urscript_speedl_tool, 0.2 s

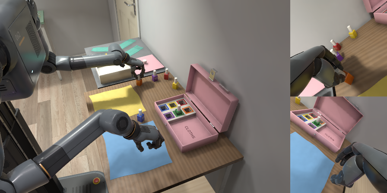R -21 668 521, 1 100 1, 94 -1 35, 37, tips 16 20 124, 26 73 125, 6 73 125, -13 40 66. L -72 730 1094, 8 100 2, -92 8 -37, 9, tips 17 -30 123, 24 -57 125, 6 -54 124, -13 -41 59. Base. Camera 793, -3 63 78, 100 5 0

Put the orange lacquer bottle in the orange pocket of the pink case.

speedl(in_tool([0.000, 0.000, 0.000, 0.00, 0.00, 0.00]), a=5) # right
rq_move(156) # right
set_thumb([0.000, 0.000, 0.000]) # right
set_index([0.000, 0.000, 0.000]) # right
set_middle([0.000, 0.000, 0.000]) # right
set_ring([0.000, 0.000, 0.000]) # right
speedl(in_tool([0.000, 0.000, 0.000, 0.00, 0.00, 0.00]), a=5) # left
rq_move(255) # left
set_thumb([0.000, 0.000, 0.000]) # left
set_index([0.000, 0.000, 0.000]) # left
set_middle([0.000, 0.000, 0.000]) # left
set_ring([0.000, -0.005, -0.007]) # left
set_base([0.000, 0.000, 0.00])
